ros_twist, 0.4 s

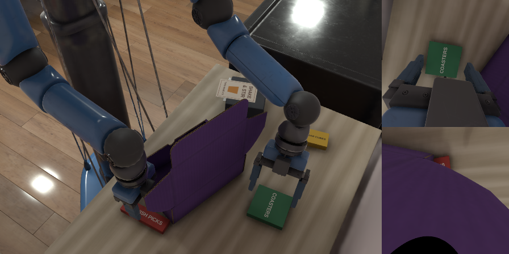R 395 -164 61, 2 2 -100, 35 -94 -1, 47. L 577 94 63, 17 -39 -91, -92 -40 0, 94. Base. Camera 804 -336 857, -50 40 -77, 65 76 -2

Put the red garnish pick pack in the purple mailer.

right_twist: {linear: {x: 0.003, y: -0.001, z: -0.101}, angular: {x: 0.00, y: -0.02, z: -0.02}}
right_gripper: {position: 0.047}
left_twist: {linear: {x: 0.009, y: -0.015, z: -0.095}, angular: {x: 0.00, y: 0.00, z: 0.00}}
left_gripper: {position: 0.094}
cmd_vel: {linear: {x: 0.000, y: 0.000}, angular: {z: 0.000}}
